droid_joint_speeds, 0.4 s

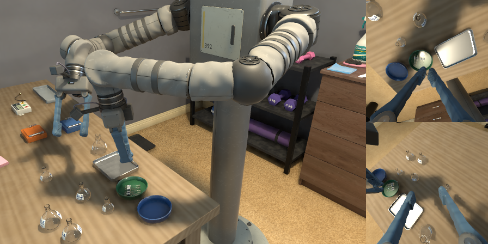R joints 60 42 -61 103 -137 77 -13, 622 -110 144, 42 43 -80, 71 -70 -1, 62. L joints 80 18 -85 82 -136 118 -14, 543 58 104, -11 6 -99, -60 -80 2, 5. Camera 879 656 550, -60 -66 -45, -74 68 0

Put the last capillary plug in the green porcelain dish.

[0.00, 0.00, 0.00, 0.00, 0.00, 0.00, 0.00, 0.50, -0.14, -0.20, -0.11, -0.41, -0.04, 0.03, -0.15, 1.00]
